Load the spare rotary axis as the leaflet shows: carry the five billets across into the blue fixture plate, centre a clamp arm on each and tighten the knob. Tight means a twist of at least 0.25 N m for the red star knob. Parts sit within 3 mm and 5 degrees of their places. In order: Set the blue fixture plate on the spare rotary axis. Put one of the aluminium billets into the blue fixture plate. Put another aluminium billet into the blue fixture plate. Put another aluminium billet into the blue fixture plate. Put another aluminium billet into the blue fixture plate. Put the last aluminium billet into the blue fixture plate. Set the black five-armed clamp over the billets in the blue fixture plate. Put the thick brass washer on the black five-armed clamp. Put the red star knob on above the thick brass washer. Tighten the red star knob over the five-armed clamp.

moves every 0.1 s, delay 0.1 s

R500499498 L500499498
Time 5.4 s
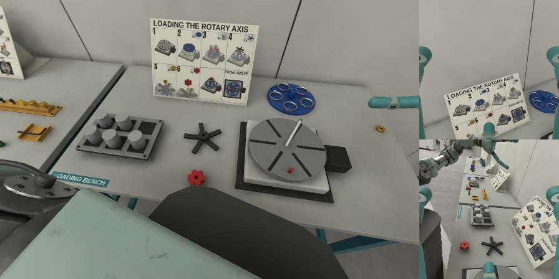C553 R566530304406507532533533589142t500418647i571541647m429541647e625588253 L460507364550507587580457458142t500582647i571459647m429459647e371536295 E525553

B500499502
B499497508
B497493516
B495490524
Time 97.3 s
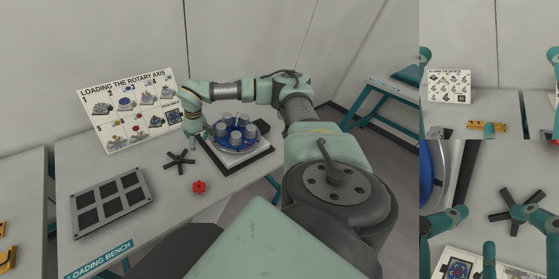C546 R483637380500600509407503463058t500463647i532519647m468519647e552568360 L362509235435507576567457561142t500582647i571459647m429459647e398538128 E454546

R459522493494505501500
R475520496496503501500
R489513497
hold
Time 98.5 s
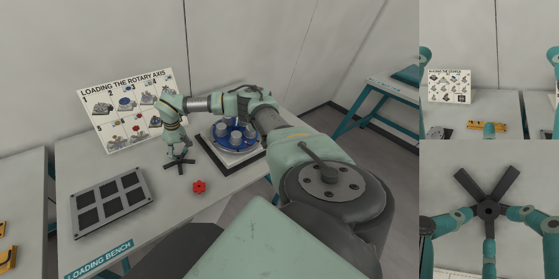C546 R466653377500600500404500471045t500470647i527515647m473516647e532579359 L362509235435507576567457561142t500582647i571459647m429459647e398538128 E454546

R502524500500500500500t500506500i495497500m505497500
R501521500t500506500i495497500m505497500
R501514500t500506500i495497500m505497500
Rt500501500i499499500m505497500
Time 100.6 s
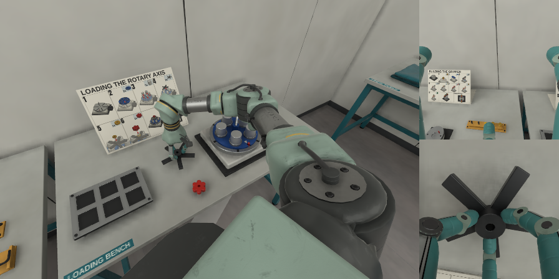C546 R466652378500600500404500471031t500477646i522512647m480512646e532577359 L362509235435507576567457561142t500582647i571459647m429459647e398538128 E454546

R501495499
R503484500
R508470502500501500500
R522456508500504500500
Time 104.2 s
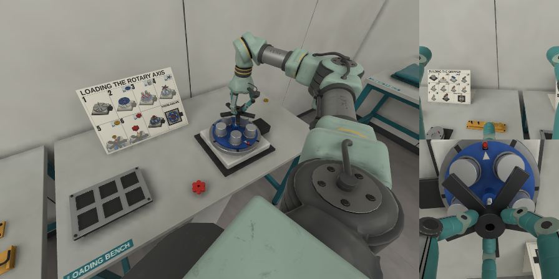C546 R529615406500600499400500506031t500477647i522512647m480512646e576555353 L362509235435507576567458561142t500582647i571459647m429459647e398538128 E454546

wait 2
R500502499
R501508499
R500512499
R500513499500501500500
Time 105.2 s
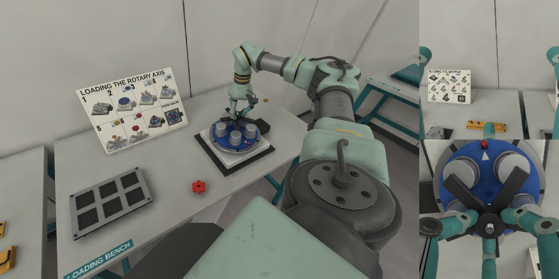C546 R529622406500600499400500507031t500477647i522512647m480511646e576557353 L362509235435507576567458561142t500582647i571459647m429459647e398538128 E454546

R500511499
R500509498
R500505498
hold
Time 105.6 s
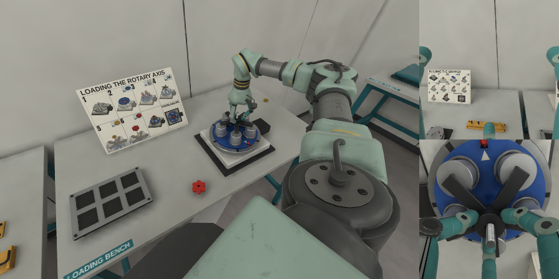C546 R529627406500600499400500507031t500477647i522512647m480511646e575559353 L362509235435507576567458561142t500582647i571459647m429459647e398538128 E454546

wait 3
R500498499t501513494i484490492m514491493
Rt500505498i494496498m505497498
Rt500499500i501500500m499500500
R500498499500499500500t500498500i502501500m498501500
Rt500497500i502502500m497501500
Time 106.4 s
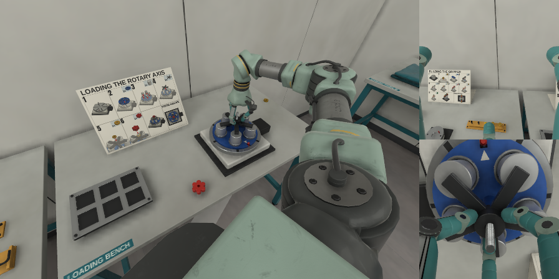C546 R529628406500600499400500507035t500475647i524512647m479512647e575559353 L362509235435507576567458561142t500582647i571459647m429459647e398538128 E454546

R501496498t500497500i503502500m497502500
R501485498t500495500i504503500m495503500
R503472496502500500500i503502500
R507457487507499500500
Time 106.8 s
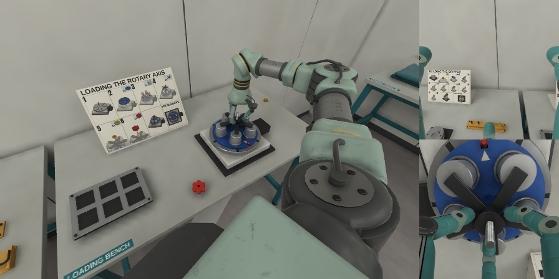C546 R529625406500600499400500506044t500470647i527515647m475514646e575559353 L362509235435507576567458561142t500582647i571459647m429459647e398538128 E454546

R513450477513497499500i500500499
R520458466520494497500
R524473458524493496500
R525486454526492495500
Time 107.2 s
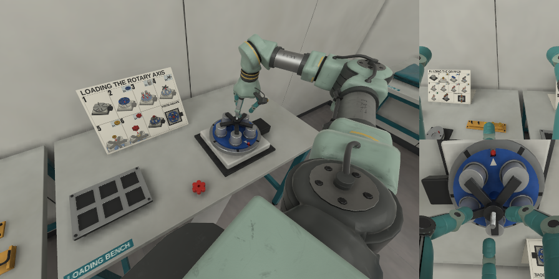C546 R536610397502598521400502500047t500469647i527515646m473516646e592552343 L362509235435507576567458561142t500582647i571459647m429459647e398538128 E454546

R525495453527492495500
R521503458524492495500e537494461 Le500499500
R514511469517494497500
R507513481509496499500
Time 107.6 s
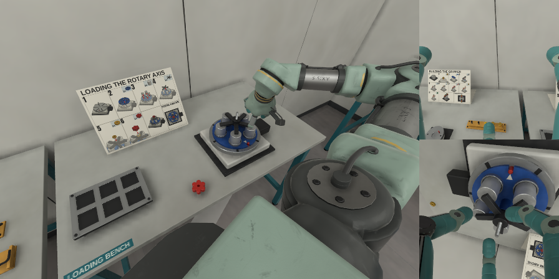C546 R543609385505588547401509494047t500469647i527515646m473516646e604549332 L362509235435507576567458561142t500582647i571459647m429459647e397538129 E454546

hold
R502504497501500500500
hold
hold
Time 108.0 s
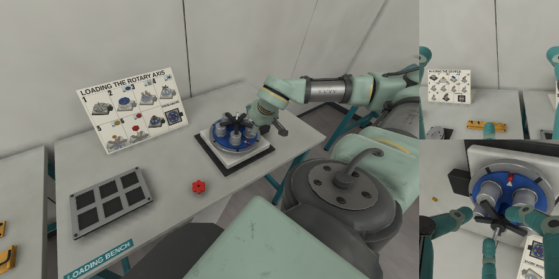C546 R544613382504585552401509492047t500469647i527515646m473516646e607550328 L362509235435507576567458561142t500582647i571459647m429459647e398537128 E454546

hold
hold
hold
B499497502
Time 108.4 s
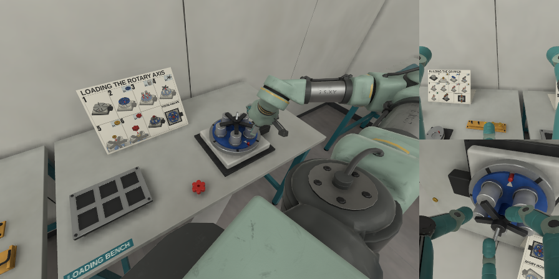C546 R544613382504585552401509492047t500469647i527515646m473516646e607550328 L362509235435507576567458561142t500582647i571459647m429459647e397538128 E454546

B496492505
B493484509
B491477513
B488470517
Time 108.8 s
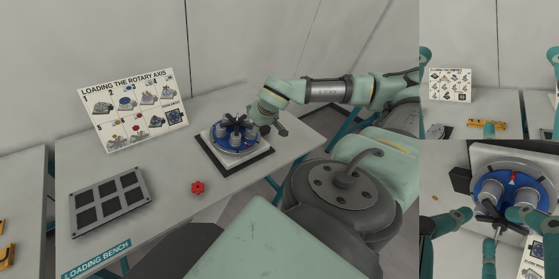C546 R545612382504585552401510492047t500469647i527515646m473516646e608550328 L362510235435507576567457561142t500582647i571459647m429459647e398538129 E454546

B485463521
B483457524
B481452527
B479447530
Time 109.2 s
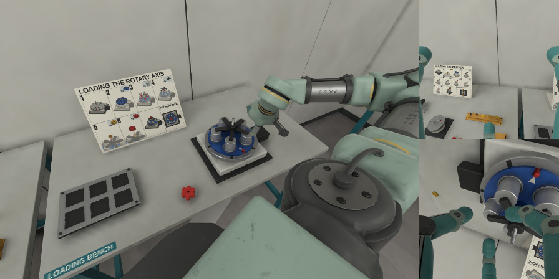C546 R545612382504585552401509492047t500469647i527515646m473516646e606550326 L362509235435507576567458561142t500582647i571459647m429459647e395537129 E454546

B478443533
B477439535
B476436536
B475434538
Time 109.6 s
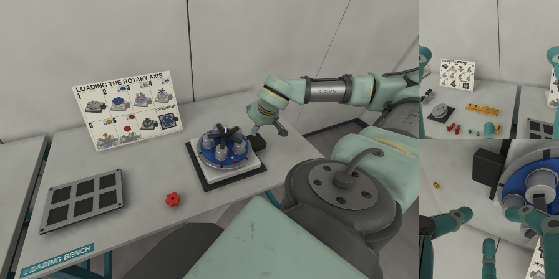C546 R544612382504585552401509492047t500469647i527515646m473516646e608550329 L362509235435507576567457561142t500582647i571459647m429459647e398538129 E454546

B474433538
B474432538
B474432538
B475434538
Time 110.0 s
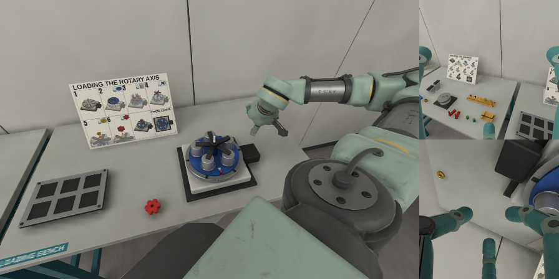C546 R544612382504585552401509492047t500469647i527515646m473516646e607550329 L362509235435507576567458561142t500582647i571459647m429459647e397538129 E454546

B475436537
B476438535
B478442533
B480446531
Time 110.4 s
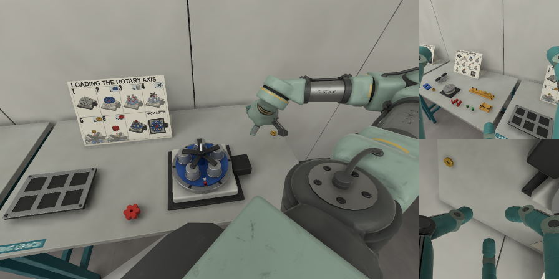C546 R544613382504586552401509492047t500469647i527515646m473516646e606550329 L362509235435507576567458561142t500582647i571459647m429459647e397538128 E454546

B481451528
B483457525
B485463521
B487469517
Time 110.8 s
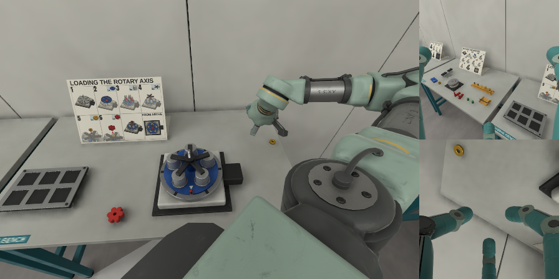C546 R544613382504586552401509492047t500469647i527515646m473516646e605550326 L362509235435507576567458561142t500582647i571459647m429459647e393538128 E454546

B490476514
B493483510
B496490506
R498498498
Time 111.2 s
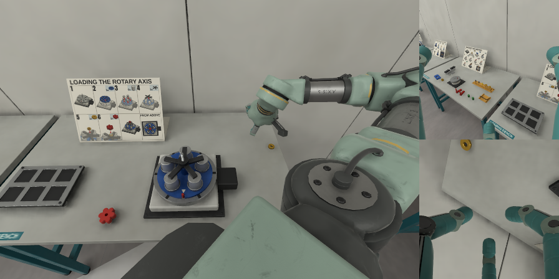C546 R543613382504586552401509492047t500469647i527515646m473516646e606550328 L361509235435507576567458561142t500582647i571459647m429459647e396538128 E454546

hold
hold
hold
hold
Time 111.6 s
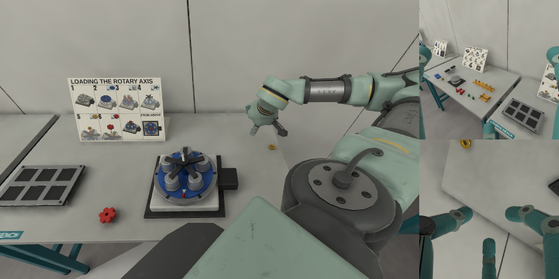C546 R544612382504585552401509492047t500469647i527515646m473516646e607550329 L362509235435507576567457561142t500582647i571459647m429459647e398538129 E454546

hold
hold
hold
hold
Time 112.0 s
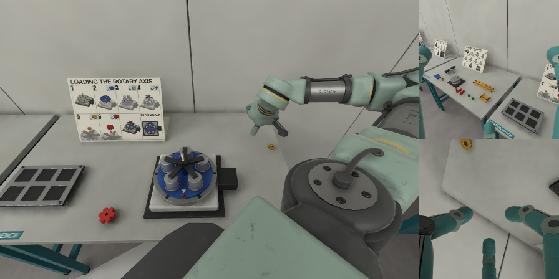C546 R544613382504586552401509492047t500469647i527515646m473516646e607550328 L362509235435507576567458561142t500582647i571459647m429459647e397538128 E454546

hold
Rt500495502i504503502m495503502
Rt500480504i517510504m483510504
Rt500465503i532519503m468519503
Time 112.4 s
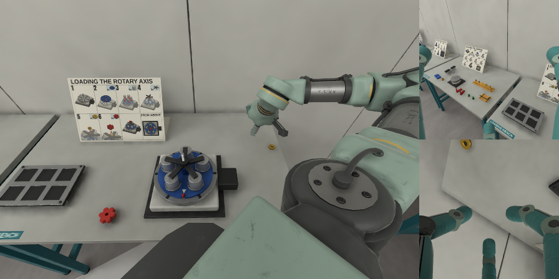C546 R544613382504585552401509492060t500462649i533519648m467519649e607550328 L362509235435507576567458561142t500582647i571459647m429459647e398538128 E454546

Rt500460499i536521499m464521499
Rt500472496i528516496m472516496
Rt500482496i515509496
hold
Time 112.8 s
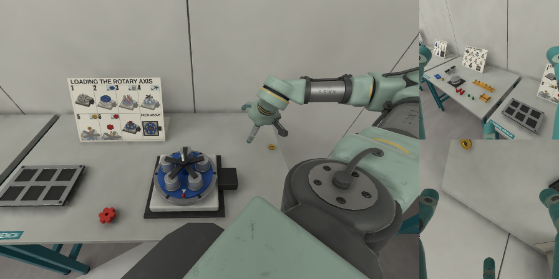C546 R544613382504585552401509492142t500421648i569540647m431540648e607550328 L362509235435507576567458561142t500582647i571459647m429459647e397538128 E454546

hold
R504502501499500500500t500504500i498499500m501499500
R506505502497499500500t500513500i491495500m509495500
R508508503496499500500i490494500m510494500
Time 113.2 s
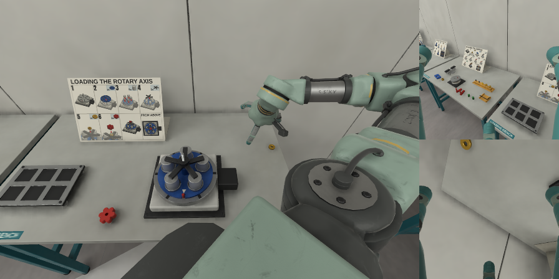C546 R545613382504586551401509492142t500420647i569540647m431540647e607550328 L362509235435507576567458561142t500582647i571459647m429459647e398538128 E454546

R509509504496499500500t500510499i491495499m508495499
R510510504496499500500t500506499i491495499m508495499
R511511505495498499500t500506500i491495500m509495500
R512512506494498499500t500505500i490494500m510495500
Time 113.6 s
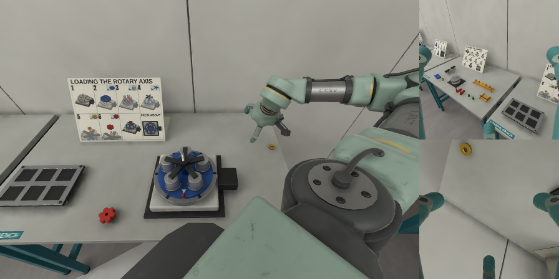C546 R548617384503589546401509490112t500434647i555532646m445532647e608549327 L362509235435507576567458561142t500582647i571459647m429459647e397538128 E454546

R513514507493498499500t500506500i489494500m510494500
R514516507493498500500t500507500i490494500m510495500
R515517508493497500500t500508500i490494500m510494500
R516517508493497500500t500508500i490494495m510494497
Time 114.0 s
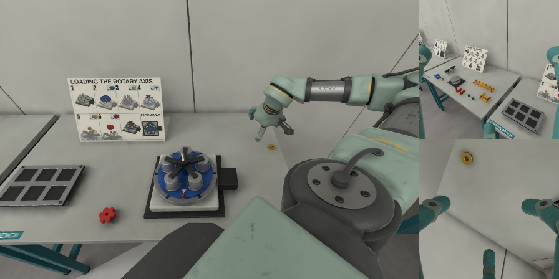C546 R552623386503592539401509487092t500441647i544525647m455526647e608549327 L362509235435507576567458561142t500582647i571459647m429459647e397538128 E454546

R516516508493497500500t500508500i490494492m510494494
R516517508492497500500t500509500i489493487m510494489
R516518508492497500500t500510498i491495490m511494488
R516518509492497500500t500512493i496498494m504498494
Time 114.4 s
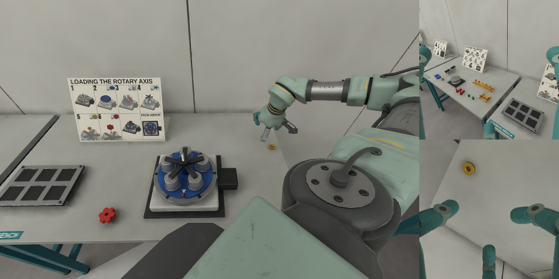C546 R557629389502595530402508482063t500452647i530517636m469518638e607550328 L362509235435507576567458561142t500582647i571459647m429459647e397538128 E454546

R515518508493497500500t500512489i498499498m503498496
R515517508493498500500t500512489
R515517508493498500500t500508497i495497498m504498497
R515517508492497500500t500498502i499500500m501499500
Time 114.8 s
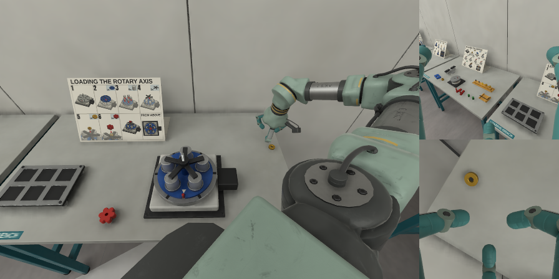C546 R562636392501598521402506479046t500468635i527515632m473515633e605551330 L362509235435507576567458561142t500582647i571459647m429459647e397538128 E454546

R516517508492497500500t500499498
R515516508493497500500t500501496
R514515508494498500500t500502498i497498499m504498499
R513515506494498500500t500505499i492495496m509495496
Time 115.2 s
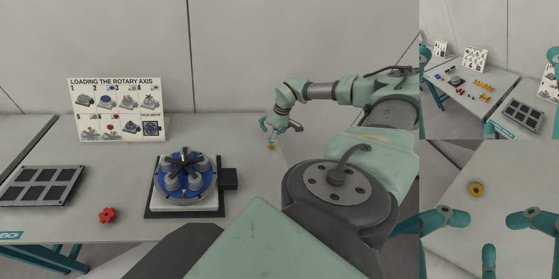C546 R568643395500599511403503474044t500469633i525515632m475514633e601553335 L362509235435507576567458561142t500582647i571459647m429459647e397538128 E454546

R511513505495498500500t500500499i499499500m501500500
R510512505495498500500t500501499i504502502m496502501
R510511505495498500500
R509511504496498500500i503502501m497502501
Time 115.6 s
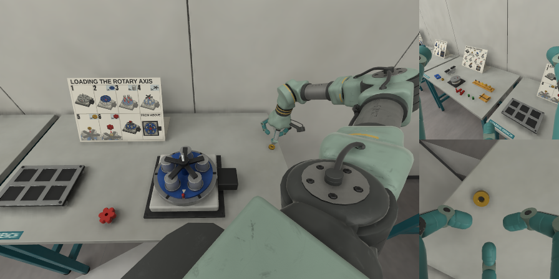C546 R572648397500600505404502472041t500470633i524514632m476514632e598554338 L362509235435507576567458561142t500582647i571459647m429459647e397538128 E454546

R507510503497499500500
R505508502
R503507501499500500500
R503506500499500500500
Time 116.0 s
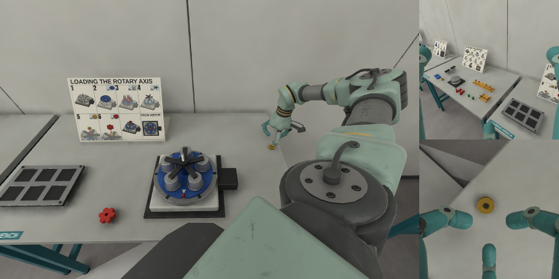C546 R574652399500600501404500471043t500470633i526515633m474515633e594556341 L362509235435507576567458561142t500582647i571459647m429459647e397538128 E454546

R502506500499499500500
R502504500
hold
hold
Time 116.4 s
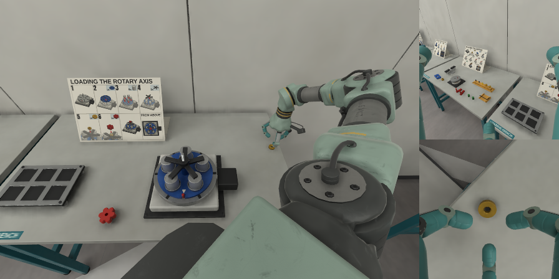C546 R575654399500600500405500470043t500470633i526515633m474515633e593557342 L362509235435507576567458561142t500582647i571459647m429459647e397538128 E454546

hold
R501509499
R501520500500501500500
R501526500
R501525500
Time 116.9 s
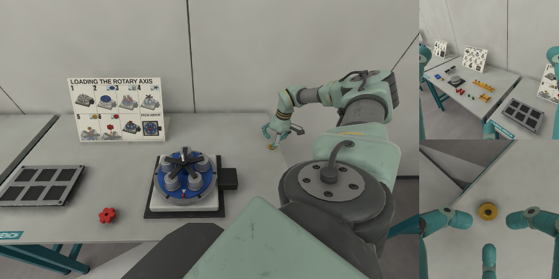C546 R575657399500600500404500470043t500470633i526515633m474515633e592558343 L362509235435507576567458561142t500582647i571459647m429459647e397538128 E454546

R501522500
R500519499
R500513499
hold
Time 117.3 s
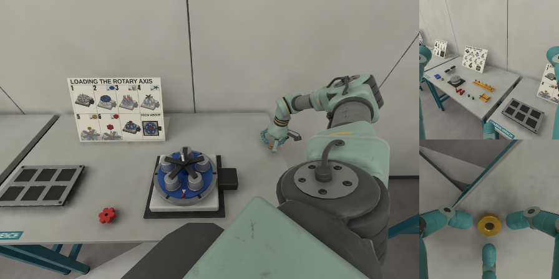C546 R575666399500600500404500471043t500470633i526515633m474515633e587562346 L362509235435507576567458561142t500582647i571459647m429459647e397538128 E454546

hold
hold
R500499499500499500500t500506500i497498500m504498500
R501499499i496497500m504497500
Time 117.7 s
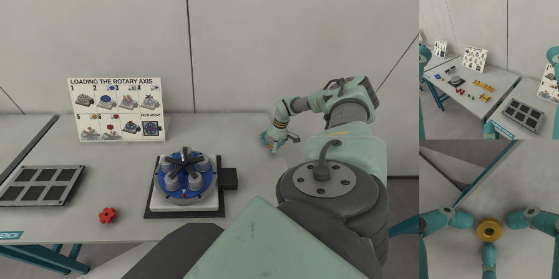C546 R575668399500600500404500471043t500471633i526515633m474515633e586563347 L362509235435507576567458561142t500582647i571459647m429459647e397538128 E454546

Rt500505500m504497500
Rt500503500i496497500m504497500
Rt500503500i496498500m504498500
Ri496498500m504498500
